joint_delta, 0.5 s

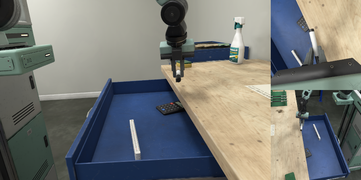R joints -23 43 -2 110 -133 -21 -100, 691 112 229, 11 29 -95, 98 -21 5, 16. Torso joints 799. Camera 546 -582 395, -2 95 -30, 100 0 -7

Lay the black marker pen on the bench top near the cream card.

R492615386272485384644484
